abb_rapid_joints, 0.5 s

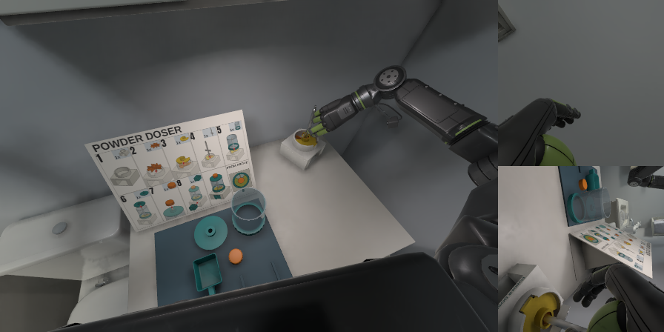R joints 68 66 -65 81 122 -73 -126, 522 -331 1003, 57 21 -80, -48 87 -12, 34, tips 15 22 124, 24 70 125, 6 72 125, -10 41 61, -22 40 55. L joints -1 45 74 114 88 -55 58, 328 546 1349, 82 -55 17, -48 -81 -33, 96, tips 15 12 123, 21 -106 124, 4 -106 125, -13 -107 122, -28 -104 102. Torso joints 461. Base. Head -10 53. Camera 95 -13 1421, 59 -11 -80, -18 -98 0
T_ROB_R: MoveAbsJ [67.6,65.7,-65.4,80.5,122.0,-73.5,-126.2], vmax, fine, tool0;
T_ROB_R: g_MoveTo 34.2;
T_ROB_R: Set_thumb [15.1,22.0,123.9];
T_ROB_R: Set_index [23.5,70.5,125.4];
T_ROB_R: Set_middle [6.3,71.9,125.1];
T_ROB_R: Set_ring [-10.0,41.2,60.8];
T_ROB_R: Set_little [-21.6,39.9,54.9];
T_ROB_L: MoveAbsJ [-0.8,45.2,74.0,114.3,88.5,-55.3,57.6], vmax, fine, tool0;
T_ROB_L: g_MoveTo 96.0;
T_ROB_L: Set_thumb [15.0,12.0,123.1];
T_ROB_L: Set_index [21.1,-105.6,124.2];
T_ROB_L: Set_middle [4.0,-106.2,125.3];
T_ROB_L: Set_ring [-12.6,-106.9,121.5];
T_ROB_L: Set_little [-28.1,-104.4,102.2];
Set_torso [461.4];
Set_base [0.0,0.0,0.0];
Set_head [-10.3,53.3];

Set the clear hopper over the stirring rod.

T_ROB_R: MoveAbsJ [71.3,70.7,-70.4,105.5,117.1,-67.1,-95.6], vmax, fine, tool0;
T_ROB_R: g_MoveTo 35.0;
T_ROB_R: Set_thumb [15.1,21.7,123.9];
T_ROB_R: Set_index [23.5,70.8,125.4];
T_ROB_R: Set_middle [6.3,71.8,125.0];
T_ROB_R: Set_ring [-10.0,40.5,65.4];
T_ROB_R: Set_little [-21.5,38.8,59.6];
T_ROB_L: MoveAbsJ [-0.7,45.3,73.9,114.3,88.3,-55.2,57.7], vmax, fine, tool0;
Set_base [-0.1,0.0,0.0];
